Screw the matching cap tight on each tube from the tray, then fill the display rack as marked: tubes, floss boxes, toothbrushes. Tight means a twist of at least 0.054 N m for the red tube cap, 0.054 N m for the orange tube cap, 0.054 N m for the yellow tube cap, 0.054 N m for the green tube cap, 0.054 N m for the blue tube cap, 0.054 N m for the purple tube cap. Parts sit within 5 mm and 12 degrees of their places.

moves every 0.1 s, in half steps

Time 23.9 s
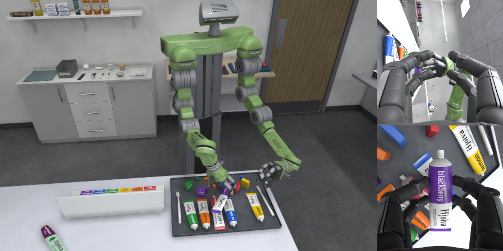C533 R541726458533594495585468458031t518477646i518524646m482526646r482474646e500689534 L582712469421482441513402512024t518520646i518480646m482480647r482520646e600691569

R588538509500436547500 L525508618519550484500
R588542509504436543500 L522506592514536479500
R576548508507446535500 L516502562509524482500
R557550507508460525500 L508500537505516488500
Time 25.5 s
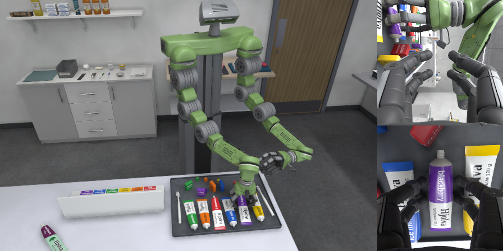C533 R560745459499600509600500505042t518472646i518530646m482532647r482469647e521685520 L586714488408500462500400500024t518520646i518480646m482480647r482520646e605688573

R496498502t500498500m500499500
hold
Ri500501500
hold
R499486503
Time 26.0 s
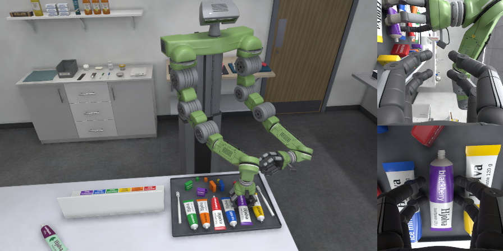C533 R560745459499600509600500504045t518470646i518531646m482531647r482470647e520685520 L586714488407500462500400500024t518520646i518480646m482480647r482520646e604688573

R499462503
R488440506499518503500r500499500
R471426513497552504500
R447432520496584506500t500504500i500496500m500495500r500505500
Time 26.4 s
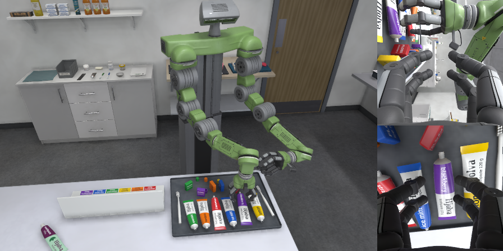C533 R558734460499600507599502488045t518470646i518531646m482531647r482469647e519681522 L586714488407500462500400500024t518520646i518480646m482480647r482520646e604688573

R426452527496604506500r500505500
R414472530496612506500i500496500m500495500r500505500
R412488530496614506500t500504500i500496500m500495500r500505500
R410498530496614505500i500496500e452500552
